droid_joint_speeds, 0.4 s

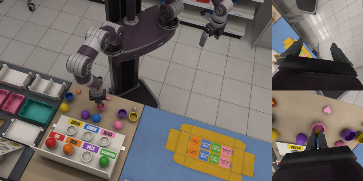R joints 54 55 19 128 1 -22 -28, 187 -366 83, -1 1 -100, 46 89 0, 12. L joints 14 -3 7 124 0 52 -14, 325 257 424, 0 0 -100, 0 100 0, 94. Torso joints 847. Base. Camera 850 -556 1405, -41 28 -87, 52 85 3

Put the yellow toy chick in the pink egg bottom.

[-0.03, 0.00, -0.01, 0.00, 0.01, 0.02, 0.04, 0.92, 0.00, 0.00, 0.00, 0.00, 0.00, 0.00, 0.00, 0.00, 0.000, 0.000, 0.000, 0.000]
